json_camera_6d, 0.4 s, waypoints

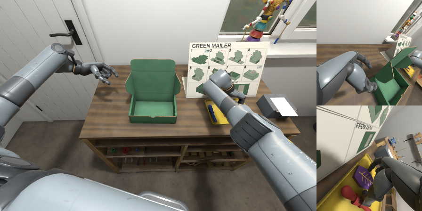R 411 10 766, 11 84 53, 98 -17 7, 39, tips 16 8 116, 27 84 117, 6 44 75, -13 40 67. L -227 -130 670, 77 62 18, -31 59 -74, 28, tips 17 -15 124, 26 -77 125, 6 -43 75, -13 -41 67. Base. Head 15 52. Camera 1405, 0 -62 -79
{"right": {"position": [0.411, 0.010, 0.766], "rotation": [-0.152, -0.513, 0.845, 0.983, -0.170, 0.074], "gripper": 0.039, "thumb": [0.016, 0.008, 0.116], "index": [0.027, 0.084, 0.117], "middle": [0.006, 0.044, 0.075], "ring": [-0.013, 0.040, 0.067]}, "left": {"position": [-0.227, -0.130, 0.670], "rotation": [0.564, -0.515, -0.645, -0.308, 0.594, -0.743], "gripper": 0.028, "thumb": [0.017, -0.015, 0.124], "index": [0.026, -0.077, 0.125], "middle": [0.006, -0.043, 0.075], "ring": [-0.013, -0.041, 0.067]}, "base": [0.000, 0.000, 0.000], "head": [0.262, 0.908]}

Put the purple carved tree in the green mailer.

{"right": {"position": [0.411, 0.016, 0.770], "rotation": [-0.153, -0.512, 0.845, 0.983, -0.168, 0.076], "gripper": 0.028, "thumb": [0.017, 0.016, 0.108], "index": [0.027, 0.076, 0.109], "middle": [0.006, 0.044, 0.076], "ring": [-0.013, 0.040, 0.067]}, "left": {"position": [-0.227, -0.130, 0.671], "rotation": [0.564, -0.516, -0.645, -0.308, 0.593, -0.744], "gripper": 0.028, "thumb": [0.016, -0.015, 0.124], "index": [0.026, -0.077, 0.125], "middle": [0.006, -0.043, 0.075], "ring": [-0.013, -0.040, 0.067]}, "base": [0.000, 0.000, 0.000], "head": [0.263, 0.908]}
